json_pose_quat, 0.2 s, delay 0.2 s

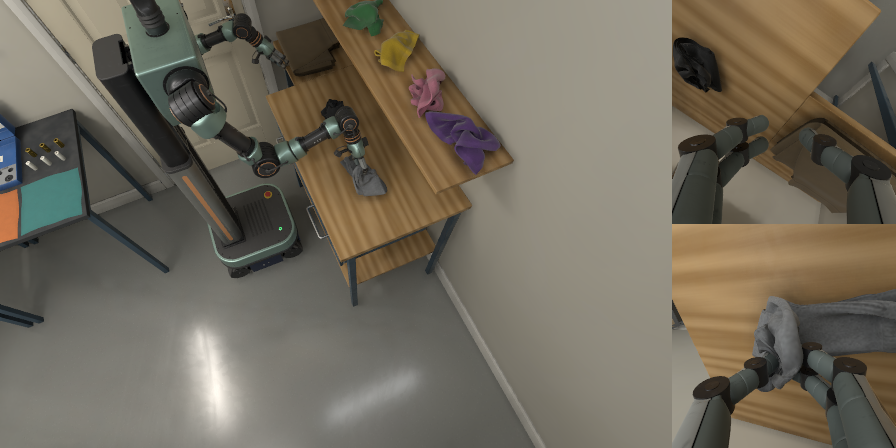R 543 -348 905, 13 -30 -95, 4 95 -30, 1, tips 0 -12 146, 12 6 145, -12 5 147. L 420 273 952, 48 -13 -87, -41 84 -35, 28, tips 0 23 145, 12 -22 146, -12 -22 146. Base. Camera 211 -1122 2148, 11 43 -90, 93 -36 -6
{"right": {"position": [0.543, -0.348, 0.905], "rotation": [0.068, 0.010, 0.986, -0.151], "gripper": 0.001, "thumb": [0.000, -0.012, 0.146], "index": [0.012, 0.006, 0.145], "middle": [-0.012, 0.005, 0.147]}, "left": {"position": [0.420, 0.273, 0.952], "rotation": [0.223, -0.250, 0.933, -0.129], "gripper": 0.028, "thumb": [0.000, 0.023, 0.145], "index": [0.012, -0.022, 0.146], "middle": [-0.012, -0.022, 0.146]}, "base": [0.000, 0.000, 0.000]}

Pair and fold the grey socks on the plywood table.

{"right": {"position": [0.549, -0.313, 0.886], "rotation": [0.047, -0.049, 0.976, -0.207], "gripper": 0.000, "thumb": [0.000, 0.011, 0.133], "index": [0.012, -0.007, 0.139], "middle": [-0.012, -0.013, 0.138]}, "left": {"index": [0.012, -0.023, 0.146], "middle": [-0.012, -0.023, 0.146]}}
